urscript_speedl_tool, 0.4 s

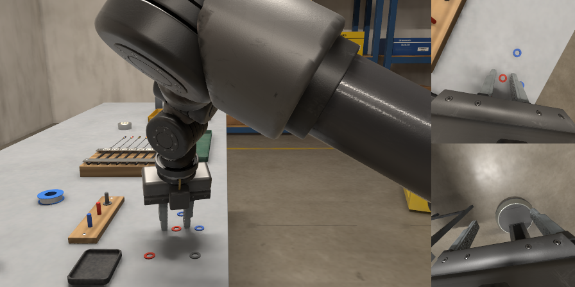R 502 191 561, 0 100 0, 100 0 -2, 110. L -77 310 615, -9 93 36, 97 0 24, 30. Camera 1175, 0 26 97, 100 1 0

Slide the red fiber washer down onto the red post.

speedl(in_tool([0.000, 0.000, 0.000, 0.00, 0.00, 0.00]), a=5) # right
rq_move(0) # right
speedl(in_tool([-0.001, 0.001, 0.000, 0.00, 0.00, 0.00]), a=5) # left
rq_move(254) # left
